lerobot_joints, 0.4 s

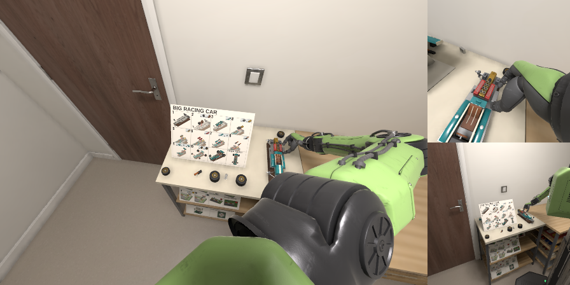R joints -47 72 64 10 118, 269 -660 83, 23 22 -95, 69 -73 0, 26, tips 14 18 124, 15 73 126, 7 44 74, -10 40 66. Torso joints 825. Base. Head -38 52. Camera 109 -47 773, 49 -38 -79, -61 -79 0
{"j1.pos": -46.7, "j2.pos": 71.6, "j3.pos": 63.9, "j4.pos": 9.9, "j5.pos": 118.4, "grip.pos": 27, "thumb_x.pos": 13.8, "thumb_y.pos": 17.7, "thumb_z.pos": 124.5, "index_x.pos": 14.8, "index_y.pos": 73.4, "index_z.pos": 125.8, "middle_x.pos": 6.5, "middle_y.pos": 43.5, "middle_z.pos": 73.7, "ring_x.pos": -9.8, "ring_y.pos": 40.2, "ring_z.pos": 65.9, "t1.pos": 824.8, "forward.pos": 0.0, "left.pos": 0.0, "turn_left.pos": 0.0, "pan.pos": -37.9, "tilt.pos": 52.1}

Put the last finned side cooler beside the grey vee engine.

{"j1.pos": -46.1, "j2.pos": 70.9, "j3.pos": 63.7, "j4.pos": 9.8, "j5.pos": 117.6, "grip.pos": 25, "thumb_x.pos": 14.9, "thumb_y.pos": 19.1, "thumb_z.pos": 124.5, "index_x.pos": 14.6, "index_y.pos": 73.3, "index_z.pos": 125.8, "middle_x.pos": 6.5, "middle_y.pos": 43.6, "middle_z.pos": 73.9, "ring_x.pos": -9.9, "ring_y.pos": 40.2, "ring_z.pos": 65.8, "t1.pos": 871.2, "forward.pos": 0.0, "left.pos": 0.0, "turn_left.pos": 0.0, "pan.pos": -37.9, "tilt.pos": 52.1}
